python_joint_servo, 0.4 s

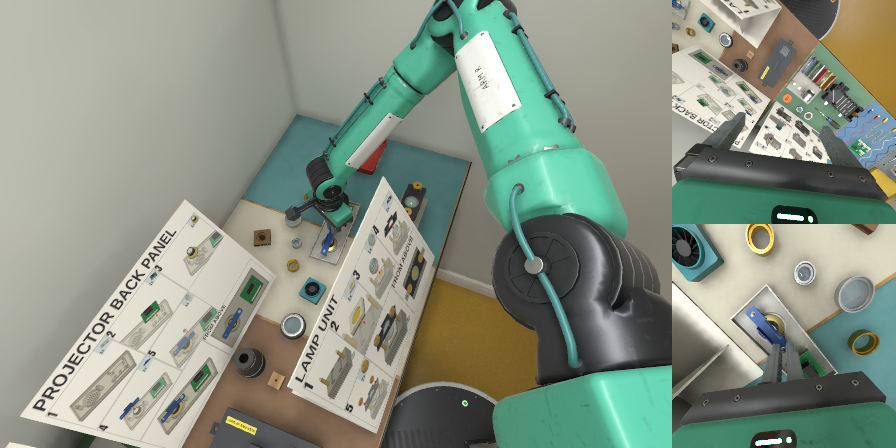R joints 40 95 -89 105 79 -42 160, 302 -608 41, -1 0 -100, 58 -82 -1, 8. L joints 102 6 -80 83 -80 102 -101, 551 -82 473, 0 0 -100, 0 100 0, 110. Torso joints 809. Base. Camera 286 -143 853, 1 -50 -86, -99 8 -6
right.servo_j([0.700, 1.658, -1.560, 1.832, 1.376, -0.731, 2.786])
right.gripper.move(0.008)
left.servo_j([1.773, 0.105, -1.401, 1.455, -1.390, 1.780, -1.755])
left.gripper.move(0.110)
torso.move(0.809)
base.move(0.000, 0.000, 0.000)

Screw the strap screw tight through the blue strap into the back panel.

right.servo_j([0.699, 1.658, -1.561, 1.832, 1.377, -0.729, 2.786])
right.gripper.move(0.023)
left.servo_j([1.773, 0.106, -1.401, 1.457, -1.390, 1.780, -1.755])
